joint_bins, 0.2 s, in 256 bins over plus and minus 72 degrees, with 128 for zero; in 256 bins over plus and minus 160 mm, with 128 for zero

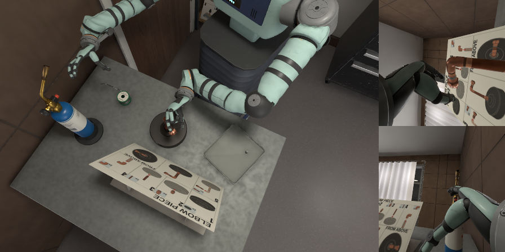R joints 30 37 -5 84 119 -42 -13, 599 -224 269, 34 84 -42, 76 1 65, 81, tips 13 -31 89, 18 110 90, 3 111 91. L joints 68 22 -93 92 44 -154 139, 528 92 172, 62 68 -40, -68 21 -70, 29, tips 13 -10 105, 13 -68 105, 5 -36 59. Torso joints 338. Base. Camera 689 314 979, -23 -22 -95, -68 74 -1

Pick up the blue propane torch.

124 129 126 132 120 146 142 255 128 128 128 128 128 128 128 128 128 125 136 134 141 122 128 120 97 128 128 128 128 128 128 128 128 129 128 128 128 128
